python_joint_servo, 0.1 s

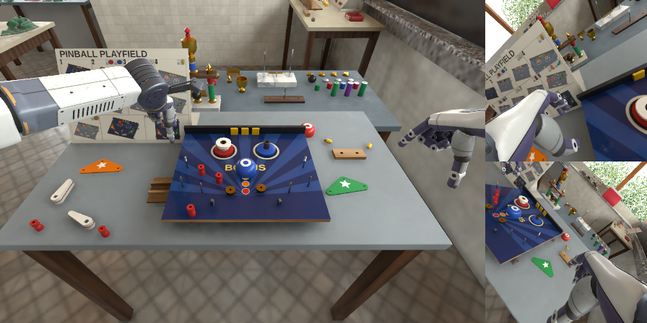R joints -34 70 64 126 84 -86 13, 383 -445 1007, 0 0 -100, 99 10 0, 72, tips 15 -12 123, 15 106 123, 6 43 75, -10 40 66, -21 39 59. L joints 100 16 -109 69 72 -58 63, 722 60 919, 0 0 -100, -100 -1 0, 55, tips 15 -11 125, 24 -83 126, 6 -80 125, -10 -40 66, -22 -39 59. Torso joints 618. Base. Head -13 44. Camera 130 -18 1333, 70 -16 -70, -22 -98 0
right.servo_j([-0.594, 1.219, 1.117, 2.204, 1.457, -1.506, 0.228])
right.gripper.move(0.072)
right.move_thumb(0.015, -0.012, 0.123)
right.move_index(0.015, 0.106, 0.123)
right.move_middle(0.006, 0.043, 0.075)
right.move_ring(-0.010, 0.040, 0.066)
right.move_little(-0.021, 0.039, 0.059)
left.servo_j([1.744, 0.282, -1.896, 1.199, 1.248, -1.010, 1.101])
left.gripper.move(0.055)
left.move_thumb(0.015, -0.011, 0.125)
left.move_index(0.024, -0.083, 0.126)
left.move_middle(0.006, -0.080, 0.125)
left.move_ring(-0.010, -0.040, 0.066)
left.move_little(-0.022, -0.039, 0.059)
torso.move(0.618)
base.move(0.000, 0.000, 0.000)
head.move(-0.221, 0.769)

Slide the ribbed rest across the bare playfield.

right.move_thumb(0.015, -0.013, 0.123)
right.move_index(0.015, 0.107, 0.123)
right.move_middle(0.006, 0.043, 0.074)
right.move_little(-0.021, 0.039, 0.060)
left.gripper.move(0.063)
left.move_thumb(0.015, 0.007, 0.124)
left.move_index(0.018, -0.102, 0.125)
left.move_middle(0.005, -0.047, 0.094)
left.move_ring(-0.010, -0.040, 0.065)
left.move_little(-0.021, -0.039, 0.058)
